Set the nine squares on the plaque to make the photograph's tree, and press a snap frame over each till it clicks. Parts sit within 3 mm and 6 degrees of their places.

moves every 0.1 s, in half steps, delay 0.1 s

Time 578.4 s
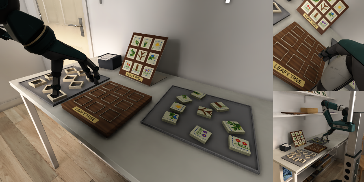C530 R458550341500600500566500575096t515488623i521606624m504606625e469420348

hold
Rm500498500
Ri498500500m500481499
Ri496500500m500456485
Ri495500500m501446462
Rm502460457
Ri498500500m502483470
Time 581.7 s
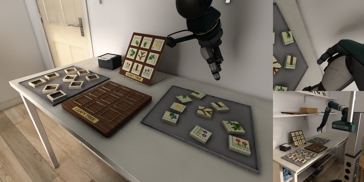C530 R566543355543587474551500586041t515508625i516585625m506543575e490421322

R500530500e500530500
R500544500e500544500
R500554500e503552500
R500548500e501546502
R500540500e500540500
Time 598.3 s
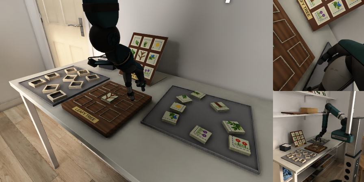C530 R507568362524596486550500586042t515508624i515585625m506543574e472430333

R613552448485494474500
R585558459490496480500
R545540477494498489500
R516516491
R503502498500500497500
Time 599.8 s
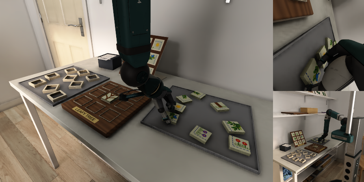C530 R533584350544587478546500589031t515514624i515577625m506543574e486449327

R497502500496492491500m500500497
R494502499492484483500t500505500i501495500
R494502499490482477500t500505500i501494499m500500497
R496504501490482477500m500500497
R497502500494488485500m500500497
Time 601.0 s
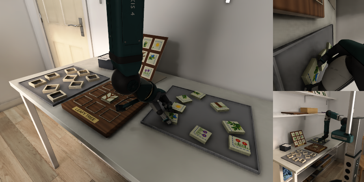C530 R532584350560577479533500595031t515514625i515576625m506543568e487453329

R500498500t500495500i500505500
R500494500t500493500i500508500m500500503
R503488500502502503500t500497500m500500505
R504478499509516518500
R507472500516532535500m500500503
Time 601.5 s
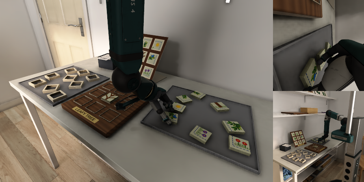C530 R532583350559578479534500594041t515508625i515585625m506543572e487452329

R512476499528554551500
R515486496540574560500m500500501
R514492492549588556500
R511496492556594545500
R506500488562598533500
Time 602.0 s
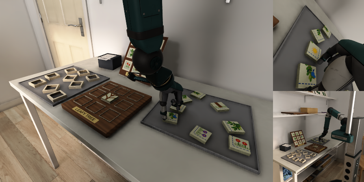C530 R533579350507599492581499558041t515508625i515585625m506543574e486442324

R502502486570596523500
R499504486576592511500
R496506485580582500500
R495508486572564493500
R494508489559544489500
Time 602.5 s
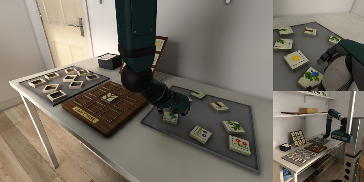C530 R533579349510585552598500481041t515508625i515585625m506543574e490447320

R495504494534522489500
R498502497514508495500
hold
hold
R500508500497498500500t501503500i500495500
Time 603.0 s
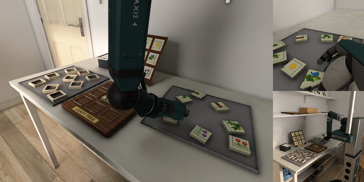C530 R533580348523571566594500467041t515508625i515585625m506543574e492456320

R500516500496496501500
R500522500496498501500t500503500i500495500
R500522500t500503500i500495500
Rt500503500i500495500
R500504500t500503500i500495500
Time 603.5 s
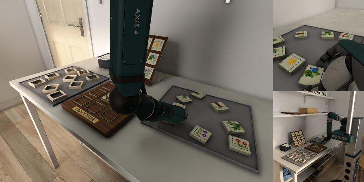C530 R533584348522573565595500468034t515512625i515578625m506543574e493459320

Rt500504500i500495500
R500500500496498501500t500501500i500498500
R502498503481488504500t500504499i500496499m500500498
R504496505464474509500m500500497
R504494509444456509500t499506499i500495499m500500497
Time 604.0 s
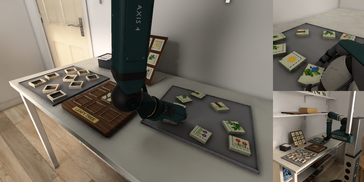C530 R533584348517579559597499474031t516513624i515575625m506543573e492458320

R506494511432438506500m500500497
R504494512429426498500t498505500m500500497
R501496512433418490500
R498498511438414481500
R496500511446418475500
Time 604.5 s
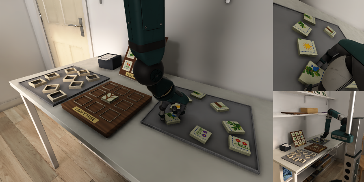C530 R533584349498600508594499534030t515514624i515575625m506543568e489447322

R494500509458432474500
R495500506470448477500
R497500502483472488500
hold
hold
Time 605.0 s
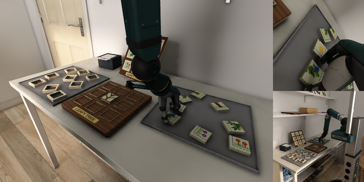C530 R533584349518597482569500573030t514514624i515575625m506543568e487447325

R498486501500500500500
R494466502
R472440509501498502500
R443424517502496506500
R407430529503494510500
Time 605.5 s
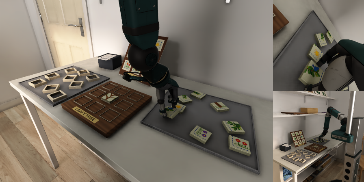C530 R529575351518597483568500573030t514514624i515575625m506543568e484440324

R382454539504492515500
R368486544504490515500
R368512544504490515500
R390534537502490513500
R417544529501492512500
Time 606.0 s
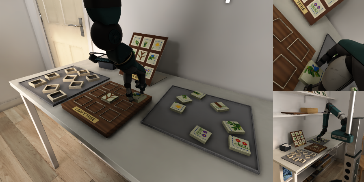C530 R499569360508599487561505579030t514514624i515575625m506543568e471427332

R453532517
hold
R494500502
hold
R497502502
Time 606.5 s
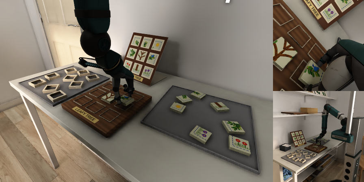C530 R491574363505599488559507580030t514514624i515575625m506543568e469432339

R495514504
R494526505501500502500
R495524504
R498512501
R500504503
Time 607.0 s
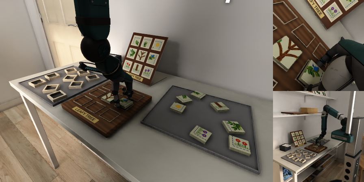C530 R490578364504599488559507580030t514514624i515575625m506543568e469435341

R499502506502500499500
R498502504505500496500
R497504500508500494500
R498504497507500492500t502505500m500501499
R499504496505500494500
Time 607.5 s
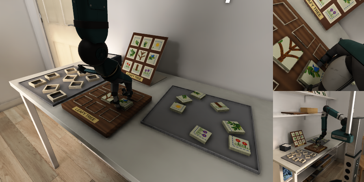C530 R490579365507599492559502580031t514513624i515575625m506543568e470437341

hold
hold
hold
R500502500t500503500i500498500
Rt499500500i500499500
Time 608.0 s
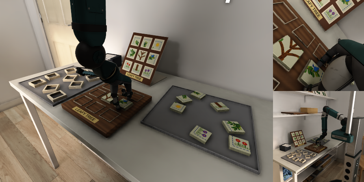C530 R490579364509599493559500580031t515513624i515575625m506544567e470438342

Rt500498500i500502500
R500500500t500496500i500504500
R500496500t501493500i500510500m500500502
R500488500t501496500i501511500m500499504
R500478500t501499500i501506500m500499505
R505468496i500501500m500500504
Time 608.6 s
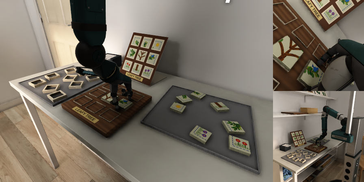C530 R490579364509599493559500580042t515507625i515585625m506544569e470438342

R532464483498504497500m500500503
R566462465495506494500
R605468447492510489500
R633476431489512488500
R647488423488512487500
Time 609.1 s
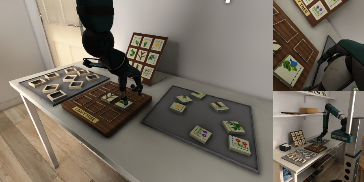C530 R502570358513599490563500578042t515508625i515586625m506543574e473430333

R651498418486510485500
R652516416486508485500
R647534420486508485500
R623552431489506488500
R592558446493504490500
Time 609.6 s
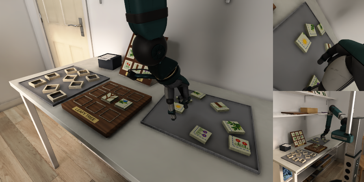C530 R540571338523595477569500572041t515508625i515586625m506543574e486436316

R552540469495502494500
hold
R502502496
hold
hold
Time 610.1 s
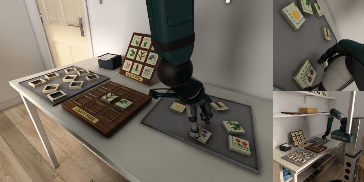C530 R552579331526593473571500571041t515508625i515586625m506543574e492446312

hold
R501508502t500504500i501494500
R501516502
R501522502i500495500
R500520500t500503500i500495500
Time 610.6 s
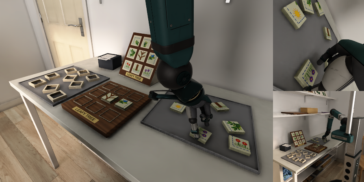C530 R553581331526593473571500571037t515511625i516581625m506543574e493448312

R500512500t500503500i500495500
Rt500503500i500495500
Rt500504500i500495500
R500500500499498498500t500502500i500498500
R496502501490484487500t500504500i500497500m500500497
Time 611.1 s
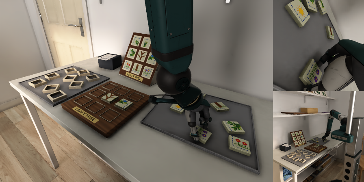C530 R553584331526593473571500571031t515513625i515576625m506543574e493450313

R494504502479470476500t500506499i500495499
R491504502475462466500m500500497
R493504500475466464500m500500497
R494504499484478475500m500500497
hold
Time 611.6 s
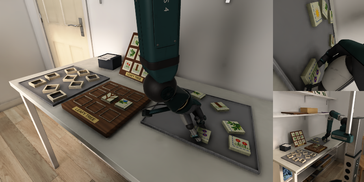C530 R552584331552579468552500585030t515514624i515575625m506543570e494454314

hold
hold
R500502500t500503500i500497500
Rt500501500i500499500
Rt500498500i500502500
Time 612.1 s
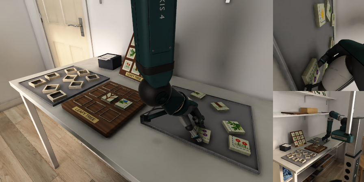C530 R552584331557576468549500587030t515514624i515576625m506543568e494455315

R500498500t500496500i500504500
R500494500t500493500i500509500m500500502
R500488500502502503500t500495500m500500504
R503478500510514517500t500498500m500500504
R506472498522532533500m500500503
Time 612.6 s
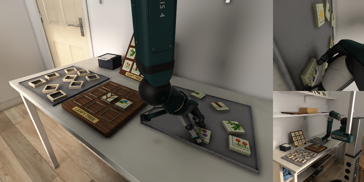C530 R552583331556577468550500587041t515508624i515584625m506543570e494454315

R512476496539554546500m500500502
R512486493551574552500m500500502
R513492490559588546500
R510496490564596535500
R506498488568598521500
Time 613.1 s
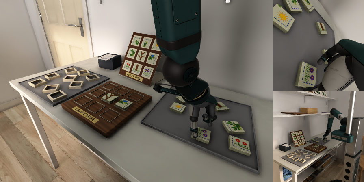C530 R553579330510598485586499551041t515508624i515585625m506543574e493446310

R502500486573596511500
R496504485576592498500
R492508486578582487500
R490508487572564479500
R491506492558544477500
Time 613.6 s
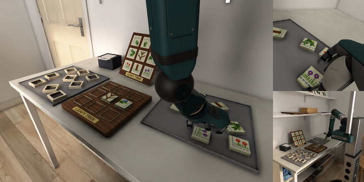C530 R553579329515589544595499470041t515508624i515585625m506543574e495449306

R494504495532524483500
R498502497512508493500
hold
hold
R500510500503502498500t500505500i500495500
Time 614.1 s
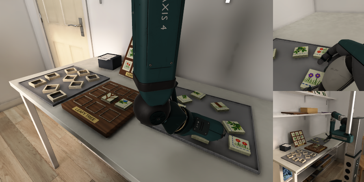C530 R553579329534571561587500451041t515508624i515585625m506543574e497457306

R502520499505502496500
R500524497503502498500t500505500i500495500
R499522498t500504500i500495500
Rt500503500i500495500
R500504500t500503500i500495500
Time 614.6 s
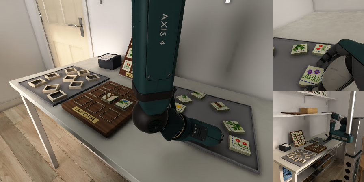C530 R553584328536570562586500449033t515514624i515579625m506543574e498462306

Rt500499500i500499500
R500500500498498501500t501504500i501496500m500500498
R504498502482488509500m500500497
R506496505463474518500t500506500i501495500m500500497
R509494508441454521500m500500497
R507494510428436521500i500495499m500500497
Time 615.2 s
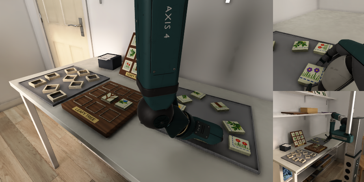C530 R553584329527579555590499457030t516515625i515576626m506543572e497458306

R506494511425422513500t497505499m500500497
R504496512428416504500m500501498
R500498513432412493500
R497500512439414485500
R494500509450426480500
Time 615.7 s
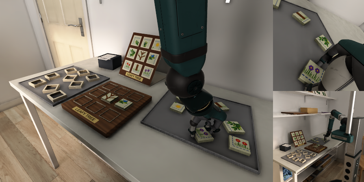C530 R553584329501600503597499524030t515515624i515576625m506544568e494450309

R495500506463444480500
R497500502480470487500
hold
hold
R498486501
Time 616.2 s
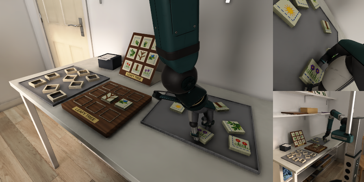C530 R553584330517596478579500561030t514515624i515576625m506544568e494450311

R494468502
R472446509500498503500
R442434516501496504500
R405436526502494506500
R375448533503492508500
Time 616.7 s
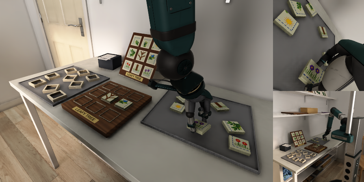C530 R547574331516596479578501562030t514515624i515576625m506544568e490439312

R359468538504490509500t502505500
R354486539503488510500
R354500539503486510500
R355508536503484510500
R355518536503482510500
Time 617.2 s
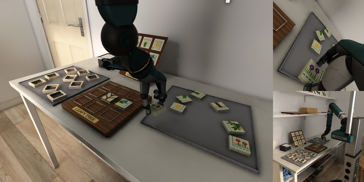C530 R513567340511598483572504570030t516515624i515576625m506544568e478426321

R361526534503482510500
R383532527503484508500t499505500
R413534520502486506500
R450522513501492504500
hold
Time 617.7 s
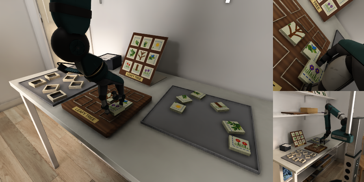C530 R482573347507599487560506579030t515515625i515576625m506544568e471431336

R495502504
hold
R498502501
R497514502500498500500
R496526501
